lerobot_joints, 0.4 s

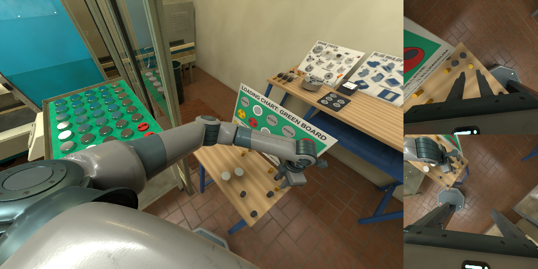R joints 131 75 -95 139 -57 104 -113, 333 -362 484, 0 0 -100, 0 -100 0, 128. L joints 63 -5 -87 82 60 -85 21, 515 -203 105, 5 -12 -99, -91 -42 0, 34. Torso joints 942. Base. Head 25 50. Camera 125 28 763, 58 27 -77, 42 -91 0
{"right_j1.pos": 130.6, "right_j2.pos": 75.3, "right_j3.pos": -95.2, "right_j4.pos": 139.1, "right_j5.pos": -57.2, "right_j6.pos": 103.8, "right_j7.pos": -112.5, "right_grip.pos": 100, "left_j1.pos": 62.9, "left_j2.pos": -5.4, "left_j3.pos": -86.6, "left_j4.pos": 82.4, "left_j5.pos": 59.7, "left_j6.pos": -84.6, "left_j7.pos": 21.4, "left_grip.pos": 26, "t1.pos": 942.4, "forward.pos": 0.0, "left.pos": 0.0, "turn_left.pos": 0.0, "pan.pos": 25.0, "tilt.pos": 49.9}

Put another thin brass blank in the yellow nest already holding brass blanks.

{"right_j1.pos": 130.6, "right_j2.pos": 75.2, "right_j3.pos": -95.2, "right_j4.pos": 139.1, "right_j5.pos": -57.2, "right_j6.pos": 103.7, "right_j7.pos": -112.5, "right_grip.pos": 100, "left_j1.pos": 62.1, "left_j2.pos": -7.3, "left_j3.pos": -87.5, "left_j4.pos": 79.2, "left_j5.pos": 58.5, "left_j6.pos": -83.0, "left_j7.pos": 20.1, "left_grip.pos": 26, "t1.pos": 942.5, "forward.pos": -0.2, "left.pos": -0.1, "turn_left.pos": 0.0, "pan.pos": 25.0, "tilt.pos": 49.9}
